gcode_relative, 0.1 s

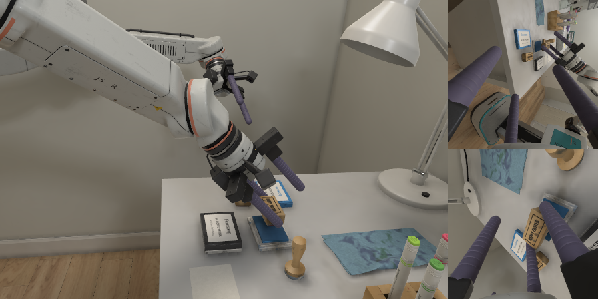R 849 -24 72, 67 3 -74, -33 -88 -34, 74. L 818 300 124, 18 -84 -51, 11 -50 86, 95. Camera 653 -540 421, 15 89 -42, 99 -15 4

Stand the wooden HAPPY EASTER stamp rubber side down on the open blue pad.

T1 G91 G1 X0.4 Y-0.4 Z-1.2 A0.0 B0.0 C0.0 S64.7
T2 G91 G1 X0.0 Y0.4 Z0.0
